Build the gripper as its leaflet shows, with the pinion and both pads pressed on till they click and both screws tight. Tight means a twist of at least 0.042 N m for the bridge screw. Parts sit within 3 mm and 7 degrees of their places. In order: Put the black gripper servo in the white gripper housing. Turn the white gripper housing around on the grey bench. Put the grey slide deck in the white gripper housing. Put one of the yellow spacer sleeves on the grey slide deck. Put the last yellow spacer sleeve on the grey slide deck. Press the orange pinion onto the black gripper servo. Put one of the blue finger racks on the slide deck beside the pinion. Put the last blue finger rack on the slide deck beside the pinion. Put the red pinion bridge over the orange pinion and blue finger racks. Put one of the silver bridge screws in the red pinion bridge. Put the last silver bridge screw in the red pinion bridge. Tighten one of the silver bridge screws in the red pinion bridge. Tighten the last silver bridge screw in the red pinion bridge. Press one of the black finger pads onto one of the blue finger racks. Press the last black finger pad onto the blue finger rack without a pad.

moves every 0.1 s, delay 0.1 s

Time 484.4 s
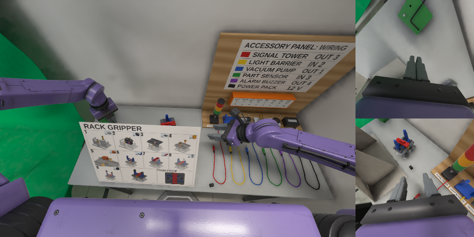C557 R536640322441570539555500584043e632575252 L422652342500600500578500563006e386546285 E501558

L555477485500527500500
L556478488500527499500
L556478491500527499500
L557479494499527499500
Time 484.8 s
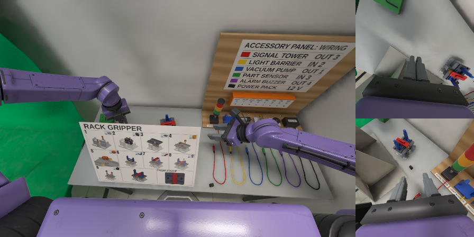C557 R536640322441570539555500584043e632575252 L438644337499600500592500538006e391541287 E501558

L557481498499527500500
L558482501500527500500
L558485504500527499500
L559487507500527499500e540496521
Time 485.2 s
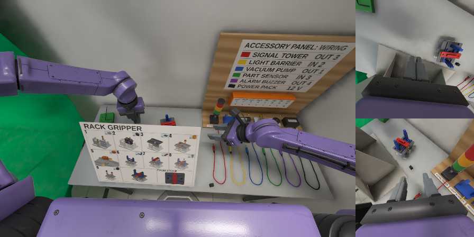C557 R536640322441570539555500584043e632575252 L458638336499600500600501507006e403537294 E501558

L559490510500527499500
R500500500 L559494513500527499500
L560501516500527499500
L559509519500527499500
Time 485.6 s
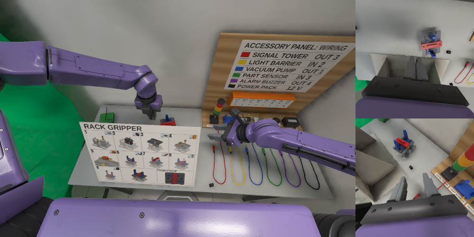C557 R536640322441570539555500584043e632575252 L476635339499600500598500478006e417538301 E501558

L554522519500524499500
L546533518501520499500
L532537513501514499500
L519535509501509499500
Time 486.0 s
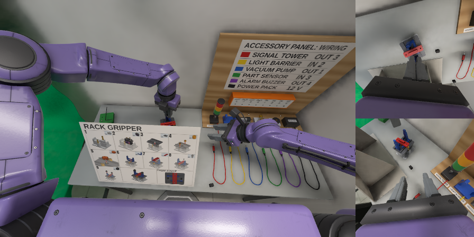C557 R536640322441570539555500584043e632575252 L492641344500600499589500455006e430546308 E501558

L509527504
L503518502
L500510501
hold
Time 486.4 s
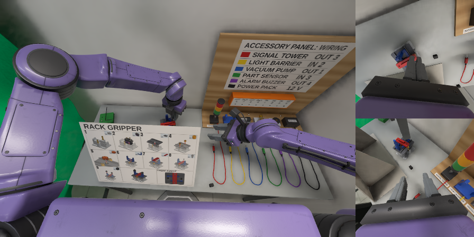C557 R536640322441570539555500584043e632575252 L495649346500600500586500449006e433551310 E501558

hold
hold
L500500500
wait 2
L500506500
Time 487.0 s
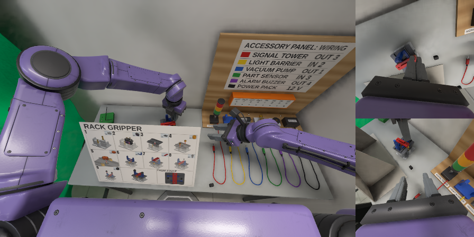C557 R536640322441570539555500584043e632575252 L495650346500600500586500450006e433551310 E501558

L500511499
L500512499
L500510500
L500507500
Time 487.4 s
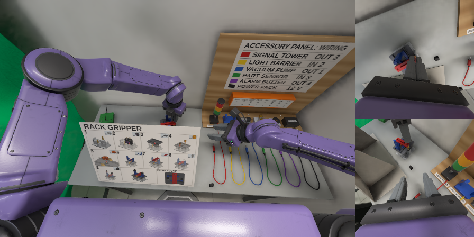C557 R536640322441570539555500584043e632575252 L495653346500600500586500449006e434553310 E501558

L499507500
L499507500
L499508500
hold
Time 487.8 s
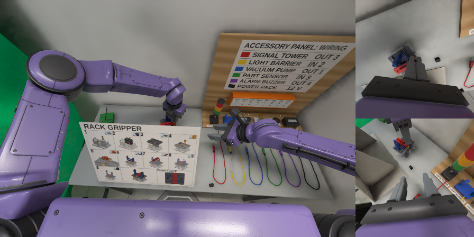C557 R536640322441570539555500584043e632575252 L495655346500600500586500449006e434554311 E501558

hold
hold
L502500498500523500500
L503500497500546501500e503500500
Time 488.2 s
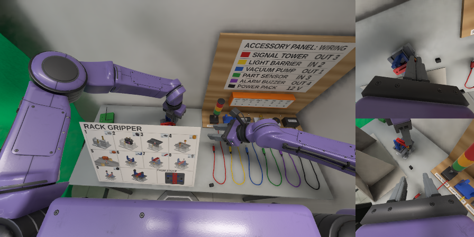C557 R536640322441570539555500584043e632575252 L495656346500600500585500447006e434555311 E501558

L504500496500566500500
L503500495500571500500
L502500496500555500500
L501500497500533500500
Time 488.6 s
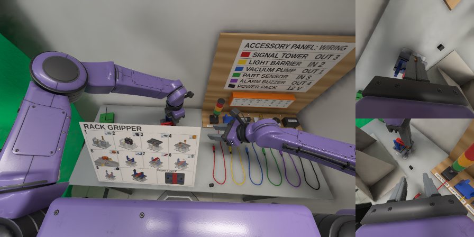C557 R536640322441570539555500584043e632575252 L496656345500600500533500405006e434555311 E501558

hold
hold
hold
hold
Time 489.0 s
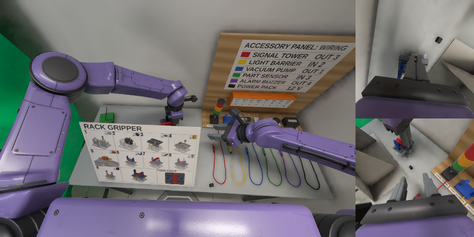C557 R536640322441570539555500584043e632575252 L496656344500600500520500402006e434555311 E501558

L500500500500500500514
L500500500500500500506
hold
hold
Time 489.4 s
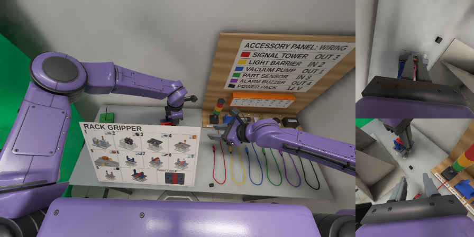C557 R536640322441570539555500584043e632575252 L496656344500600500520500402012e434555311 E501558

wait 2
L500489500
L499478499500500500504
L495460498500499500500
L490447494500498500500e483464487
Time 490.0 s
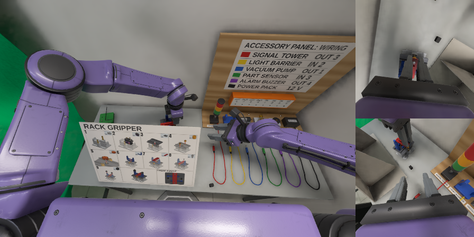C558 R536640322441570539555500584043e632575252 L496652344500600500520500402016e434554310 E501558

L481438489500496500500
L471436484500494500500
L460441480499492500500
L451447477499490500500
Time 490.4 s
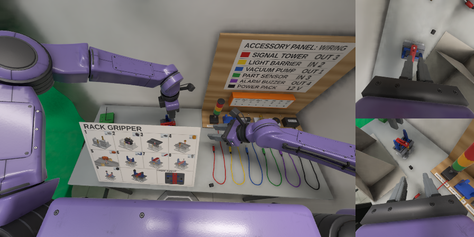C557 R536641322440570539555500584043e631575252 L489632341500600501526501403016e423540304 E501558

L443455476499489500500
L437462476499487500500
L432470479499486501500
L428476482499485501500
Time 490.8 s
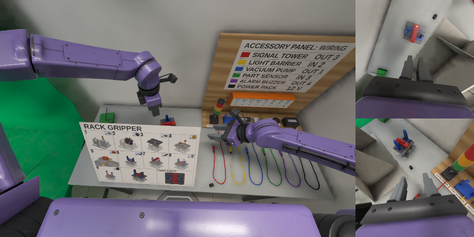C557 R536641322440570539555500584043e632575252 L471620334501600501537501407016e405532292 E501558

L426481487499485501500e447497452
L425485491499485500500
L424490497499484500500
L423494502499484501500
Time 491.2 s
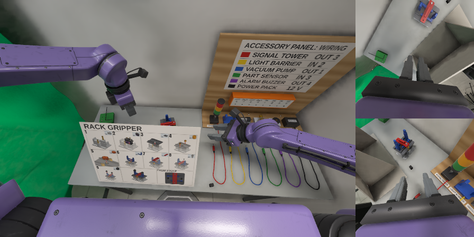C557 R536640322440570539555500584043e632575252 L448614331501600501552500414016e389533277 E501558

L423500508499484501500
L424505514499484501500
L426512519499484501500
L429519524500485501500
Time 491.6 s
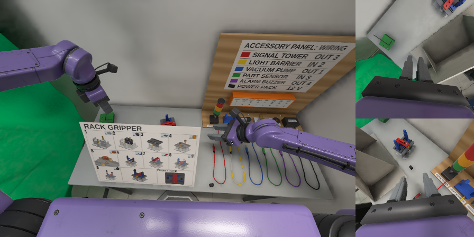C557 R536640322440570539555500584043e632575252 L428614334501600500564500423016e381537269 E501558

L433528527500486501500
L437537529500487501500
L444547529500488501500
L451555528500489501500
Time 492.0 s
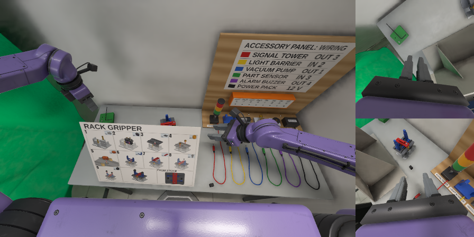C557 R536640322441570539555500584043e632575252 L406624343501600500575499434016e377544269 E501558

L460562524500491501500
L468567520500493501500
L476570515501495501500
L484569511501497501500
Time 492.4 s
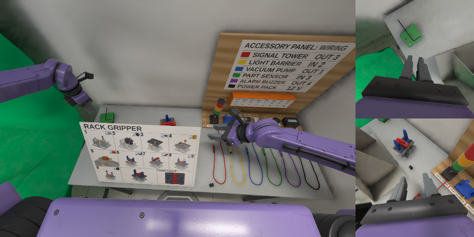C557 R536640322441570539555500584043e632575252 L396643350501600499581499441016e378551277 E501558

L490560506
L494547503
L497532501
L498520501
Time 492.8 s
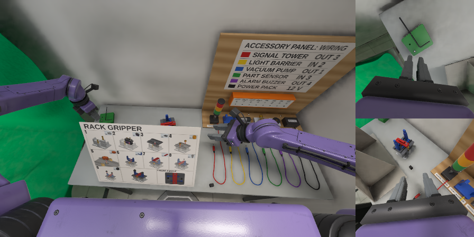C558 R536640322441570539555500584043e632575252 L393659351500600499581500442016e380558282 E501558

hold
hold
L500502500
hold
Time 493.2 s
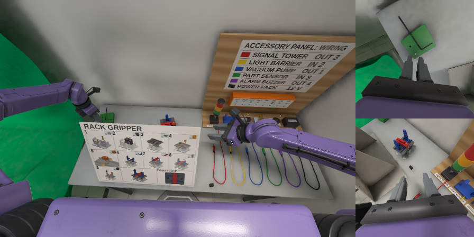C557 R536640322441570539555500584043e632575252 L393662352500600500581500442016e380559283 E501558

hold
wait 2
L500506499
L500512499
L500516499
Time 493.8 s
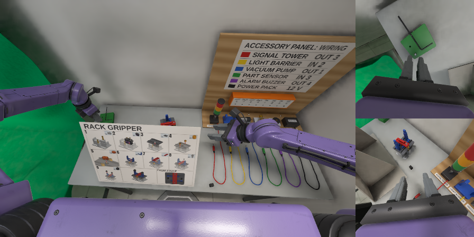C557 R536640322441570539555500584043e632575252 L393663351500600500581500442016e380560284 E501558

L500516500
L500513500
L500509500
hold
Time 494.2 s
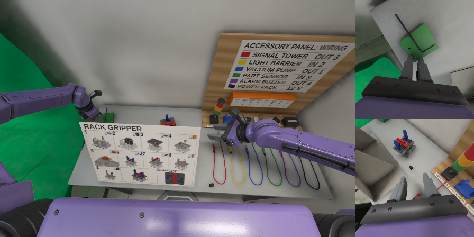C557 R536640322441570539555500584043e632575252 L393668351500600500581500442016e381562285 E501558

hold
hold
hold
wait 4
L500500500500500500484
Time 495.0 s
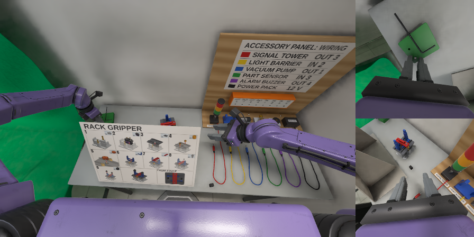C557 R536640322441570539555500584043e632575252 L393668351500600500581500442016e381563285 E501558

hold
hold
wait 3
L500495499
L502491499
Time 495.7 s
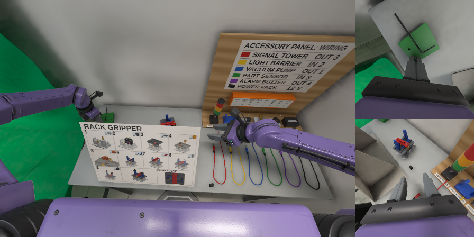C557 R536640322441570539555500584043e632575252 L393668351500600500581500442006e381563285 E501558

L510488498
L521488497500499500500
L538488495
L552488493500498500500
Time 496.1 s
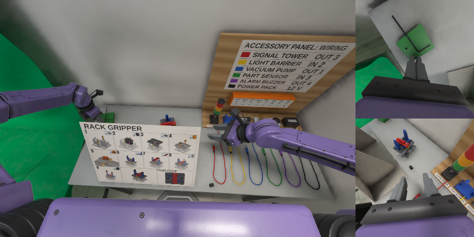C557 R536640322441570539555500584043e632575252 L397665351500600500582500442006e381561285 E501558

L563487491500498500500e515483512
L569487490500498500500
L572487489500498500500
L573487489500498500500
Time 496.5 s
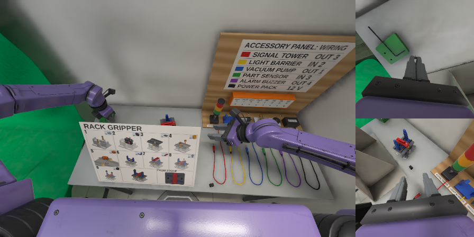C557 R536640322441570539555500584043e632575252 L418660348499600500583501444006e386555289 E501558

L573487489500498499500
L573487489500498499500
L574487489500498499500
L574487489500498500500
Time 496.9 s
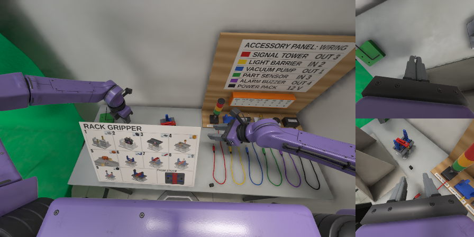C557 R536640322441570539555500584043e632575252 L440656345500600501584501446006e395551295 E501558

L574488488499498500500
L573488488499498500500
L569489489500498499500
L564489490500498499500
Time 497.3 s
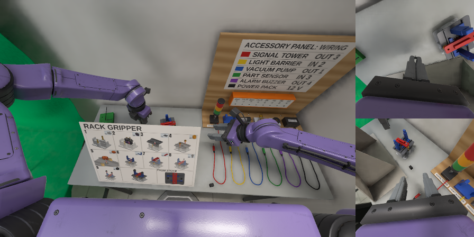C557 R536640322441570539555500584043e632575252 L462653341499600500585501448006e407549302 E501558

L552491492500498499500
L539493494
L525495496
L515497498
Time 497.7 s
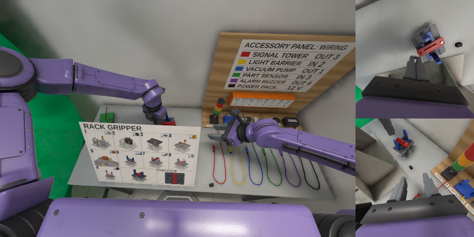C557 R536640322441570539555500584043e631575252 L475650339500600500586500449006e414548305 E501558

hold
hold
hold
hold
hold
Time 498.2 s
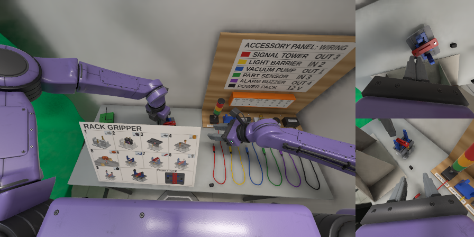C557 R536640322441570539555500584043e632575252 L478650339500600500586500449006e417549306 E501558

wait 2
L500506499500499500500
L501511498
L501512498e506503503
L500510499
L500507500
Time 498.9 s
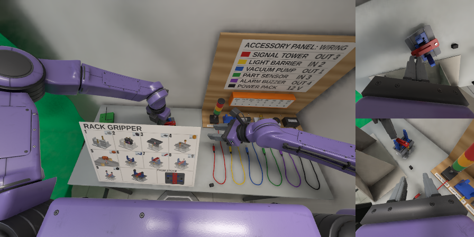C557 R536640322441570539555500584043e632575252 L479653338500600500587500450006e418550306 E501558

L500506500
L500507500
L500508500
hold
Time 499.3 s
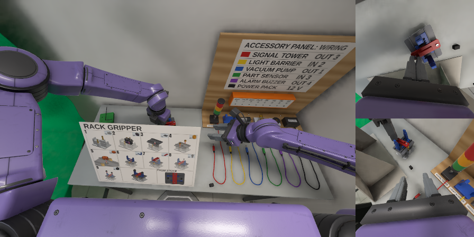C557 R536640322441570539555500584043e632575252 L479655339500600500587500450006e419551307 E501558

hold
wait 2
L499502500
L499499500
L499498500
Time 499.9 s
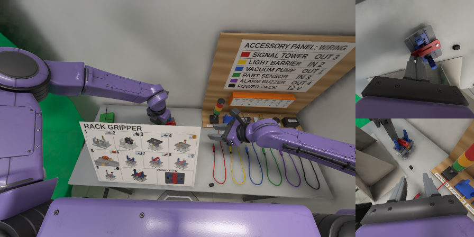C557 R536640323441570539555500584043e632575252 L479655339500600501587500450006e419551307 E501558

hold
hold
hold
hold
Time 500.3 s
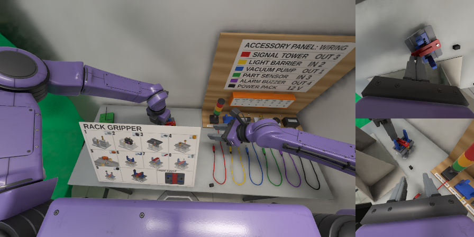C557 R536640322441570539555500584043e632575252 L478655339500600500587500450006e418550307 E501558

hold
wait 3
L500501499
L500502499
L500503500
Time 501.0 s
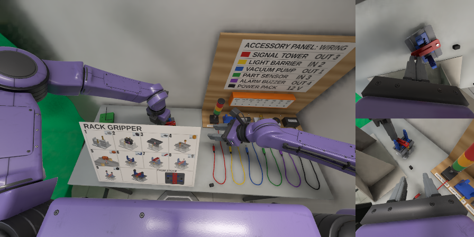C557 R536640322441570539555500584043e632575252 L478655339500600500587500450006e418550307 E501558

L500504500
hold
L500503500
L500502500
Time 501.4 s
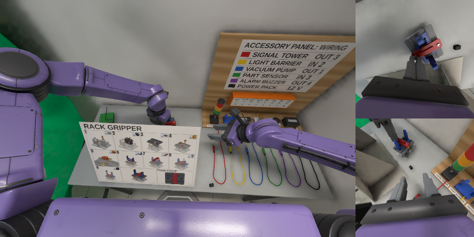C557 R536640322441570539555500584043e632575252 L478656339500600500587500450006e418551307 E501558

hold
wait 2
R493506502501500502460
R484512504503500504460
R471522508505500507466e491515529
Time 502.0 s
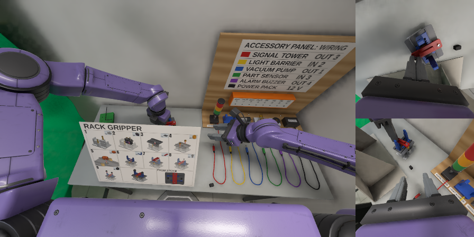C557 R536640323440570539555500584035e632575252 L478656339500600500587500450006e419551307 E501558

R460529510507500510500
R451536511508499513500
R445538510509499515500
R445538509509499515500e474571515
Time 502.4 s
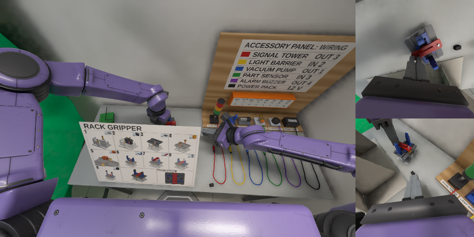C557 R524650326434561544555500584000e626585265 L478656339500600500587500450006e419551307 E501558

R450535509509500514500e472576501
R461528508507500512500e474568490
R472522507506501509500
R483514505
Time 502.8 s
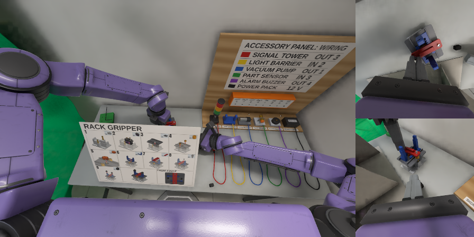C557 R509660329425547547553500585000e618606266 L478656339500600500587500450006e419551307 E501558

R490509503
hold
R497502501501500501500
hold
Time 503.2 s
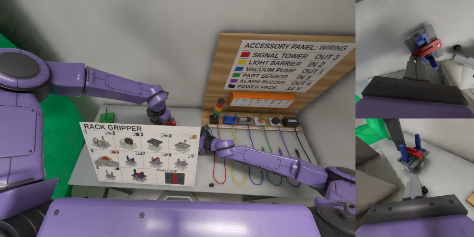C557 R505663330424543549554500584000e616611264 L478656339500600500587500450006e419551307 E501558

hold
R500500500
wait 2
R494504503
R488508507e488514503
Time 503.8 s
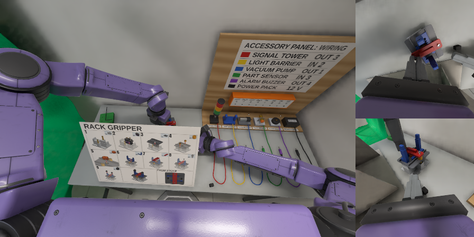C557 R505663330424543549554500584000e616612264 L478656339500600500587500450006e419551307 E501558

R482511511
R480512513
R480510513
R482508512500501500500
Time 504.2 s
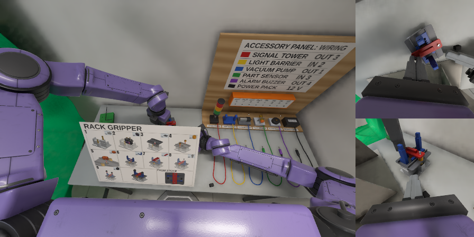C557 R501666332424543549554500584000e612615266 L478656339500600500587500450006e419551307 E501558

R486505509
R490503506
R494503503
R497503502
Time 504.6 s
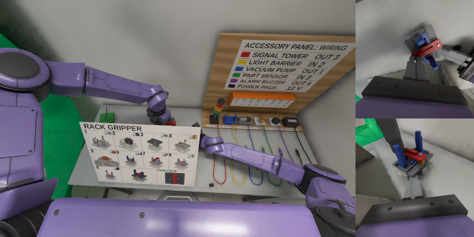C557 R496668335424543549554500584000e607619268 L478656339500600500587500450006e419551307 E501558

R499504501
R500504501
hold
hold
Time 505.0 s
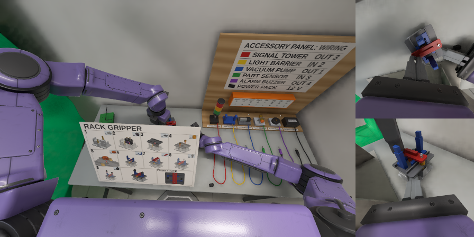C557 R495669336424542549554500584000e606620269 L478656339500600500587500450006e419551307 E501558

hold
R501504500499500499500 L498501501500523500500
L497501503500546500500
L496501504500566500500
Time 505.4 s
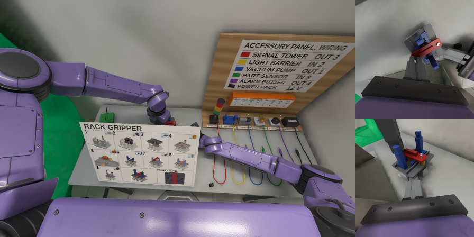C557 R495669336424542549554500584000e606620269 L478656339500600500582500442006e419551308 E501558

L497501506500574500500
L498501506500578500500
L499501507500579500500
L501501507500579500500
